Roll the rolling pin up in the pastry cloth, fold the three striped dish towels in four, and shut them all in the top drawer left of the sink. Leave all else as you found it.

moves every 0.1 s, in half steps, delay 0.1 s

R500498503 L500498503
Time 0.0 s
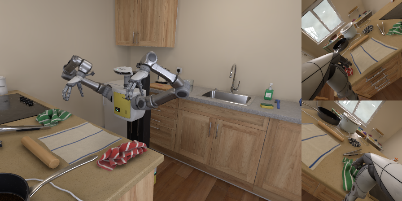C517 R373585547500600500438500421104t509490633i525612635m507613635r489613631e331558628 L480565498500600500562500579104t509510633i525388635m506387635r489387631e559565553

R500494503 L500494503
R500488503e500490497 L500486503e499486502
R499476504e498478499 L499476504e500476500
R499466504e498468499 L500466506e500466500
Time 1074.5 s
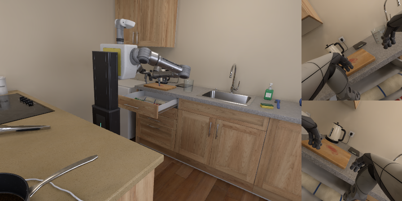C517 R536590738505596527560476576072t511507634i525594636m507595635r489595631e576544637 L501590765525596511441524423071t511493634i525405635m507405635r489405632e396528780

R498492499
hold
hold
hold
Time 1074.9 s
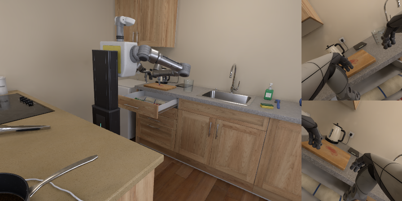C517 R536588738505596527560476576072t511507634i525594636m507595635r489595631e575541636 L501588765525596511441524423071t511493634i525405635m507405635r489405632e396526780

L497496497
R505496491498498499500 L484500491502506501500t501496500i500504500m500503500r500502500
R515492476497494497500 L457510476505518504500t501495500i500506500m500505500r500504500
R523488467495492496500 L435518465506526505500t501495500i500506500m500505500r500504500
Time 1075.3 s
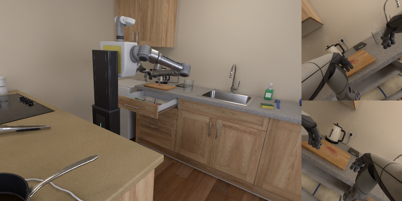C517 R536588737505596526559476577072t511507634i525594636m507595635r489595631e576541636 L500588764525596511439524424070t512492634i525406635m507406635r489405632e395525780

R524488463495494493500 L429520457506530505500t501495500i500506500m500505500r500504500e433496495
R524490463492494493500 L430520455505530504500t501496500i500505500m500505500r500505500e434492493
R526492464492492493500 L434522454505530504500t501496500i500505500m500505500r500505500e440496490
R524492466494492495500 L440522453506530505500t501496500i500505500m500505500r500505500e447494491
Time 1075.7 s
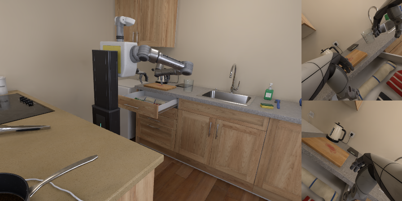C517 R541586730507597523554477581072t511507634i525594636m507595635r489595631e579536628 L486592756524597511424525440056t513486634i525414635m507413635r489411632e381525779

R523494467494494495500 L444522449505530507500t501496500i500505500m500505500r500505500
R522496466494494495500 L446522443505530504500t501496500i500504500m500505500r500505500
R520498465496492499500e510470461 L448522441503526500500t501496500i500504500m500505500r500506500
R520498465497492500500 L450522441501524496500i500504500m500505500r500506500
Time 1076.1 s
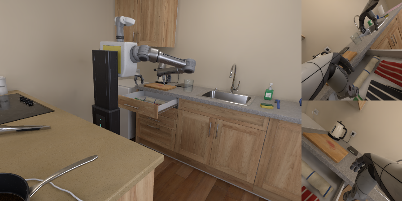C517 R547585723510598519549479584072t511507634i525594636m507595635r489595631e582530620 L474597746523597510412525459045t513481634i525420635m506419635r489418632e370526776

R522498466497492500500 L452524440501524493500t501497500i500504500m500505500r500506500
R520498467499492502500 L451524437501524493500t500497500i500504500m500505500r500506500e456518478
R517498468499492502500 L453524435501524493500t501497500i500504500m500505500r500506500e460516479
R517498468499492502500 L454526437501524493500t500497500i500504500m500505500r500506500e460516479
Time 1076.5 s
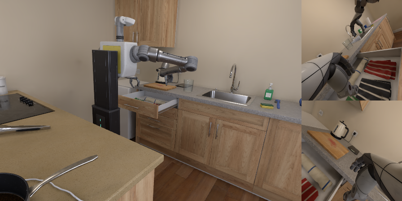C517 R551585715509598518544480588072t511507634i525594636m507595635r489595631e583525610 L463602733529595508408530476035t514477634i525425635m506426635r489425632e359530772

R516500466499494502500 L456526438500524494500t501497500i500504500m500505500r500506500
R516498466497494500500 L458526435500524494500t500497500i500504500m500505500r500506500
R515498468497492500500 L458526432499524492500t501496500i500504500m500505500r500506500
R511498475499494502500 L466522444500518494500i500504500m500505500r500506499e478518483
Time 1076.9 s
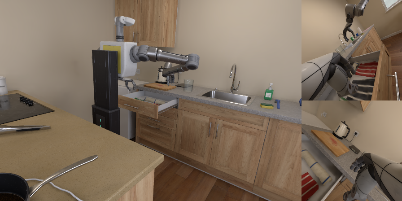C517 R555585709507598517539482590072t511507634i525594636m507595635r489595631e583520601 L454607719534594503406535492026t515473634i525430635m506432635r489433632e351535767

R505498485 L482512472500510497500t501496500i500504500m500505500r500506499e494506495
R501500496500498500500 L497502492t501496500i500504500m500505500r500506500e503498503
Lt501496501i500504500m500505500
Lt501496501i500504500m500505500r500504500
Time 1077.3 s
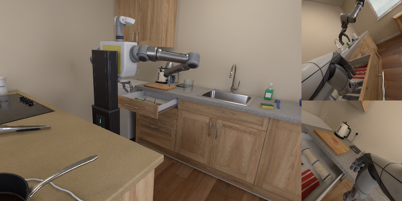C517 R556585705506598517536482591072t511507634i525594636m507595635r489595631e582518596 L450610712538593501407538501016t515469634i525436635m506439635r489441631e348537764

Lt501496500i500505500m500505500
Lt501494500i500505500
R498496496 Lt501494500i500505500
Lt501495500i500504500
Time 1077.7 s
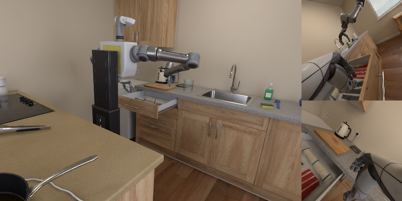C517 R556585705506598516536482592072t511507634i525594636m507595635r489595631e582518596 L450610712538593500407538501004t516464634i525441635m506445636r489445631e348537764

Lt501494500
Lt501495500
Lt500498500
R497498497 L497500495t500495498i499504499m500502499
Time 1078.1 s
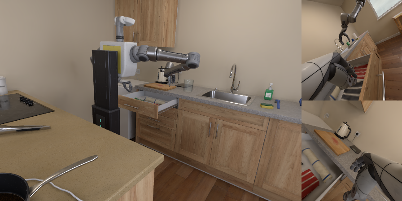C517 R556585705506598516536482592072t511507634i525594636m507595635r489595631e582518596 L450610712537593500407537501000t517457635i525445636m506445635r489445631e348537764

L482510472500502497500t501490496i498507497m500503498
L463522445500504494500t501486495i498509497m500504498
L455530432500506494500t500494498i499504498m500501499e481540470
L458534435500506494500t500498499i500502499m499500500e487538475
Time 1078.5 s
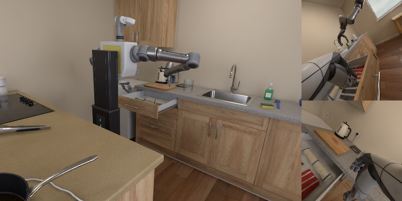C517 R556585705506598516536482592072t511507634i525594636m507595635r489595631e582518596 L446612707539592499408539502000t518455634i525445636m507446635r489445631e345541761

L464536440500506494500m499500500e491538477
L468538448500506494500t500497499m500501500
L474540459498506496500t500497499i499503499
L479540469498508496500
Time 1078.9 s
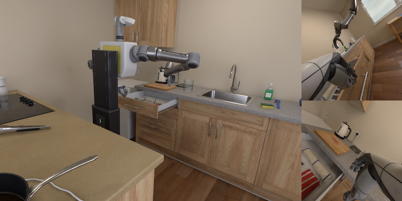C517 R556585705506598516536482592072t511507634i525594636m507595635r489595631e582518596 L438620694544590498410544506000t518456634i525445635m506446635r489445631e342549756

L489542480500506494500t500497499
L494544489498504496500
L500548497500504497500
L503552503500502497500e529524504
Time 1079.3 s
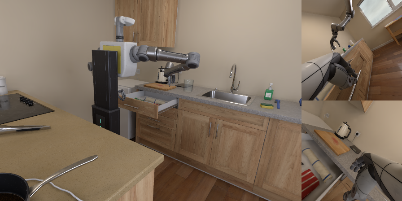C517 R556585705506598516536482592072t511507634i525594636m507595635r489595631e582518596 L436629689547588496412547509000t517456634i525445635m506446635r489445631e343555753

L505556507
L506558508498500499500
L506554508
L506548508501500498500
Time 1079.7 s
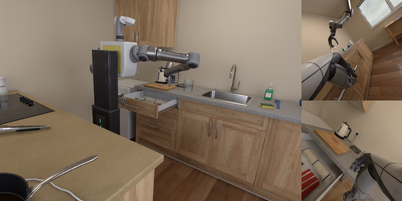C517 R556585705506598516536482592072t511507634i525594636m507595635r489595631e582518596 L437641690549587495413549509000t517456634i525445635m506446635r489445631e349561753

L505542510501500498500
L505536507
L503530505
L503524505
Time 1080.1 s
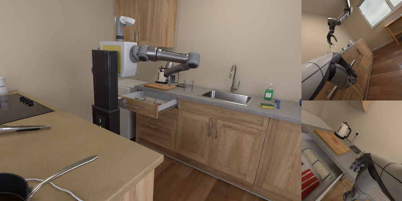C517 R556585705506598516536482592072t511507634i525594636m507595635r489595631e582518596 L438651692550586495414550509000t517456634i525445635m506446635r489445631e354565752

L503520505
L505518504
L503510503
hold
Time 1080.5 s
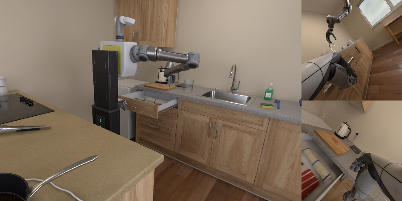C517 R556585705506598516536482592072t511507634i525594636m507595635r489595631e582518596 L440656694550587495414550509000t517456634i525445635m506446635r489445631e356568751

hold
hold
L500500500
L502500504
L505498507
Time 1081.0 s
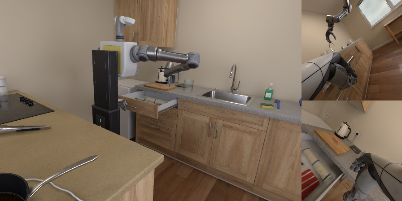C517 R556585705506598516536482592072t511507634i525594636m507595635r489595631e582518596 L440656694550587495414550509000t517456634i525445635m506446635r489445631e356568751

L505498507500498500500
L505498507
L505500507
L506500508
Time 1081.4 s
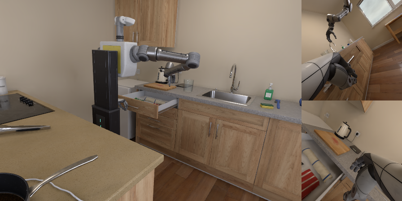C517 R556585705506598516536482592072t511507634i525594636m507595635r489595631e582518596 L441656696550587495414550509000t517456634i525445635m506446635r489445631e357568752

L508498509500498500500
L509498513
L511500515500496500500
L511500515501494498500
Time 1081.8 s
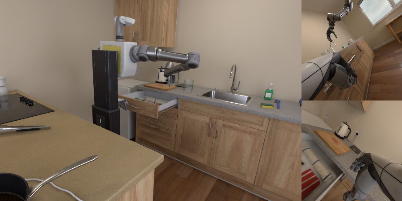C517 R556585705507598516536482592072t511507634i525594636m507595635r489595631e582518596 L442656697550587495414550508000t517456634i525445635m506446635r489446631e358567753

L509498513500492497500
L511498515498492499500
L513498516500492500500
L514500517500490500500
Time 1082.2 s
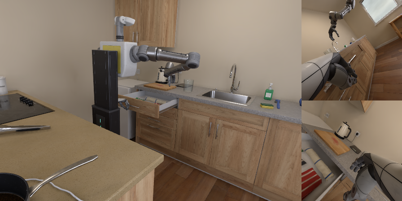C517 R556585705506598516536482592072t511507634i525594636m507595635r489595631e582518596 L445656700551586498414551504000t517456634i525445635m506446635r489446631e357568752

L514500517500490497500e507506501
L516500519500490497500
L517500520498490499500
L517500520500490500500
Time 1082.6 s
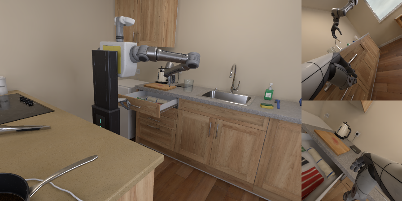C517 R556585705506598516536482592072t511507634i525594636m507595635r489595631e582518596 L448656703551586501414551499000t517456634i525445635m506446635r489446631e358569751

L519500521501492498500
L519500521500492497500
L519500524498490499500
L519500524500490500500
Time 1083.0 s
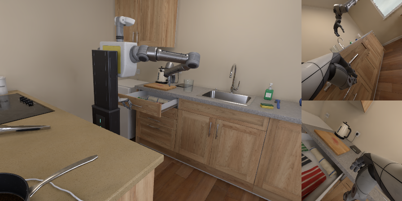C517 R556585705507598516536482592072t511507634i525594636m507595635r489595631e582518596 L452656707552585505415552494000t517456634i525445635m506446635r489447631e359571750

L520498523500490500500
L522498524498490499500
L522500524500492497500
L514500517
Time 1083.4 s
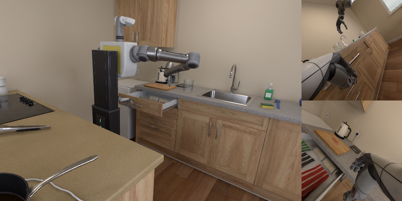C517 R556585705506598516536482592072t511507634i525594636m507595635r489595631e582518596 L456656712552585508416553487000t517456634i525445635m506446635r489447630e359572749

L505498507500498500500
hold
hold
L508500509500496500500
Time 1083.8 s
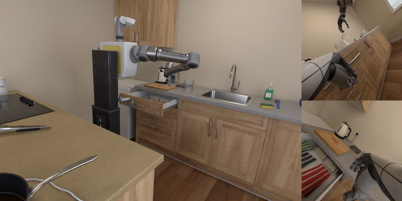C517 R556585705506598516536482592072t511507634i525594636m507595635r489595631e582518596 L458656714552585509416553486000t517456634i525445635m506446635r489447631e360573749

L516500519500494500500
L519500524500492500500
L519500524498492499500
L520500523498492499500
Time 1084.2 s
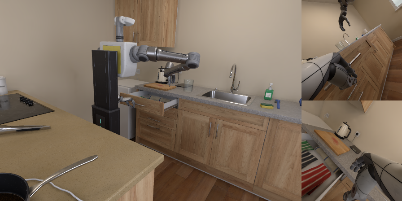C517 R556585705507598516536482592072t511507634i525594636m507595635r489595631e582518596 L460656717552585512417553483000t517456634i525445635m506446635r489447630e361573749

L520500523501492498500e516506500
L520500523501490498500e517506502
L520500523500490500500e513506500
L520500523500492500500
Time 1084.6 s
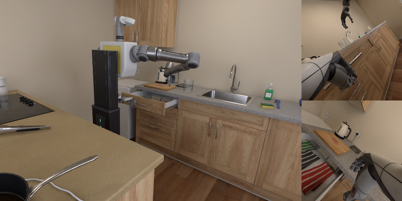C517 R556585705507598516536482592072t511507634i525594636m507595635r489595631e582518596 L464657722552584515419554478000t517456634i525445635m506446635r489447630e363575748

L520498523498492499500
L519498524498492499500
L519500524501492498500
L519500524501492498500
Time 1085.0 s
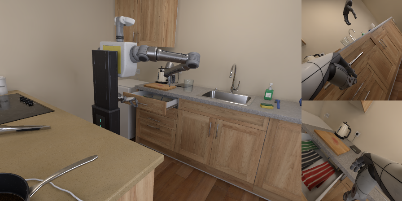C517 R556585705506598516536482592072t511507634i525594636m507595635r489595631e582518596 L469656726552584518421555473000t517456634i525445635m506446635r489447630e365576748

L520500525498492499500
L522498524498492499500
L522498524500492500500
L519500524500492500500
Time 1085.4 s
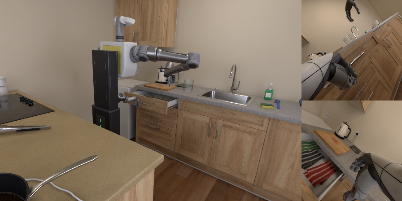C517 R556585705506598516536482592072t511507634i525594636m507595635r489595631e582518596 L473657731551583521423555468000t517456634i525445635m506446635r489448630e367578747

L519500524501492498500
L520498525501492498500e521504503
L522498524498492499500
L522498527500494500500
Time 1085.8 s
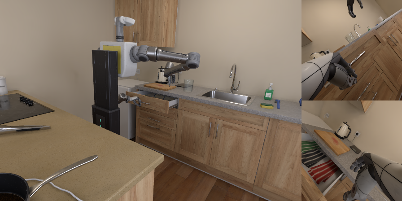C517 R556585705506598516536482592072t511507634i525594636m507595635r489595631e582518596 L477657736550583525425556464000t517456634i525445635m506446635r489448630e370580746

L520498525500494500500
L520498525500494500500
L520498525500494500500
L520498525500494500500
